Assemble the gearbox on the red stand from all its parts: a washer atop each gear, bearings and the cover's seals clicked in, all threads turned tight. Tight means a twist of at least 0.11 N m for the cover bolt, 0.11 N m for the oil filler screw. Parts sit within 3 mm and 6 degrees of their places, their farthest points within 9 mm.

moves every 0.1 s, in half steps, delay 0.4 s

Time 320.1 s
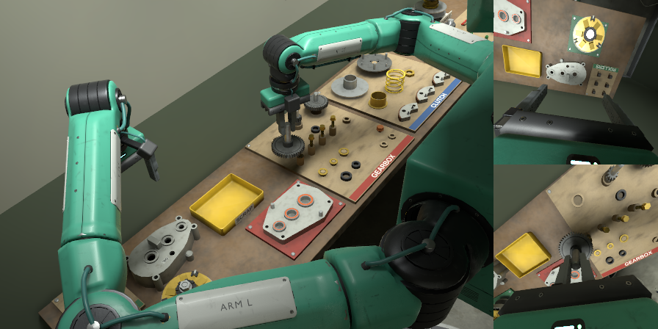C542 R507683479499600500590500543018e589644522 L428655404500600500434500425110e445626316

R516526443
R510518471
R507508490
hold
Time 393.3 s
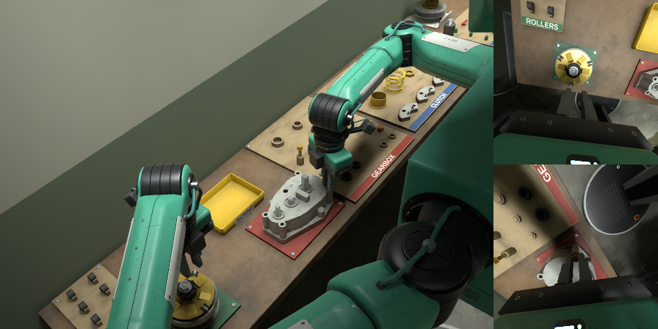C542 R528700446500600500533500405012e586651519 L456677376500600500567500574019e458629283

R502498501501622498500
R502498501501622498500
R502498501502622501500
R502498501502620501500
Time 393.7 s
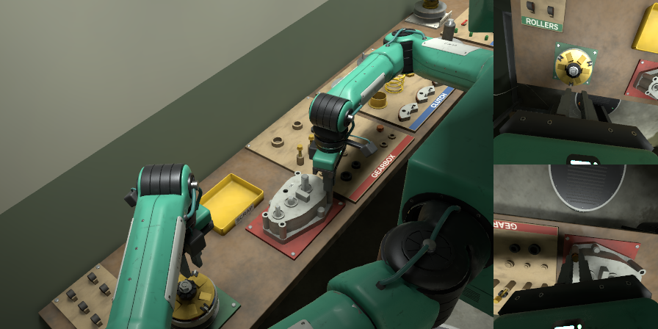C542 R528700446500600500449499414012e587655519 L456677376500600500567500574019e458629283

R502498501500582500500
R502498501500536500500
hold
hold
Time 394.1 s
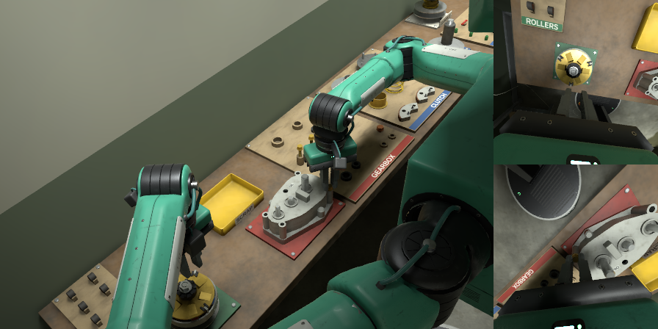C542 R528700446500600500401500485012e587660517 L456677376500600500567500574019e458629283

R502498501500500500510
R502498501500500500507
R503498499500496500500
R503500499500460500500
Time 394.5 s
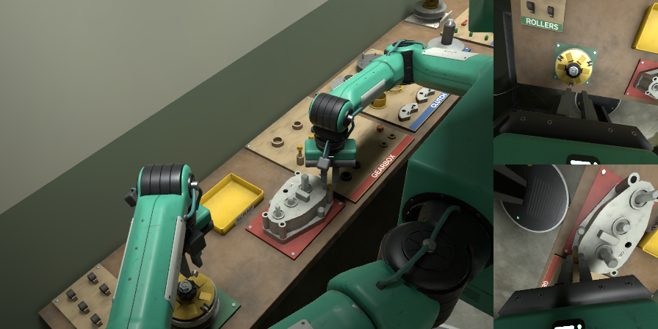C542 R528700446500600500401500511012e588662517 L456677376500600500567500574019e458629283

R503500499500414500500e496476507
R503498499502386501500
R503498499499378502500
R503498499499378502500
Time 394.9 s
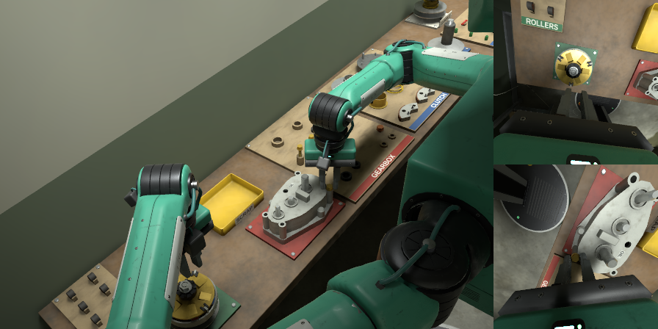C542 R528700447500600500400500508019e588662517 L456677376500600500567500574019e458629283

R503498502499378502500
R503498499500378500500
R503500499500378500500
R503498499499378502500e496474502
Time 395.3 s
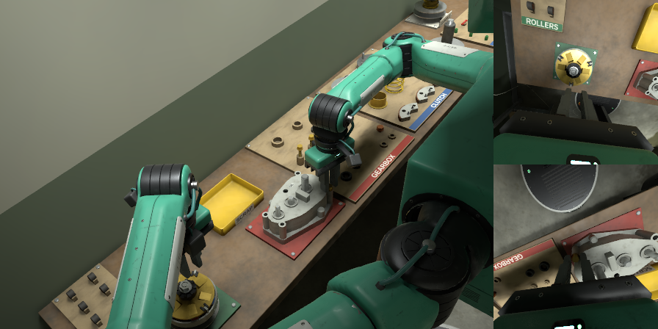C542 R528700446500600500425500434019e587658518 L456677375500600500567500574019e458629283

R504498501499378502500
R504498501499378502500
R503500499500378500500
R502498501500378500500
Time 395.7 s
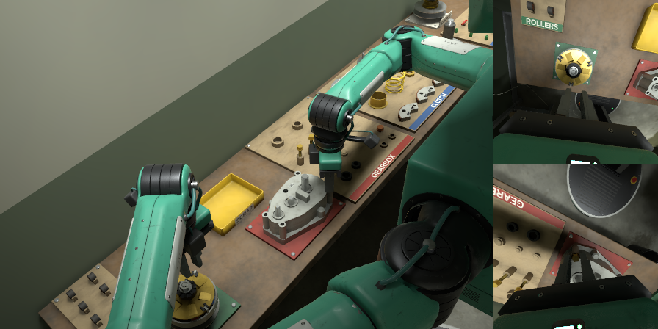C542 R528700446500600500502500400019e586653519 L456677376500600500567500574019e458629283

R502498501499378502500
R503500499499378502500
R503498499500378500500
R503498499500378500500e496478502
